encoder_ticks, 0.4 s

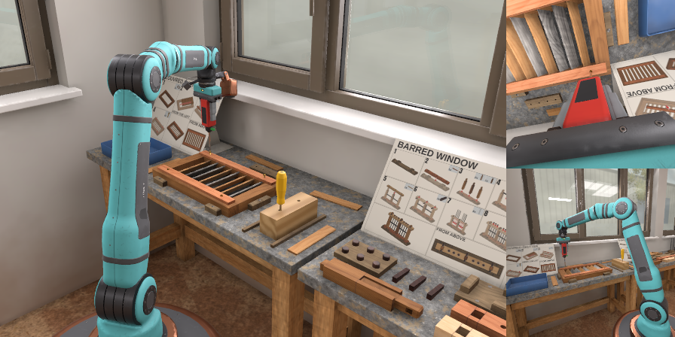R joints 4 13 87 0 79 30, 788 -50 206, 0 0 -100, 56 83 0, 42. Camera -942 -546 797, 90 17 -41, 18 -98 -1
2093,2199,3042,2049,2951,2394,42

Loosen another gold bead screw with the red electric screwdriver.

2092,2198,3039,2048,2955,2395,32
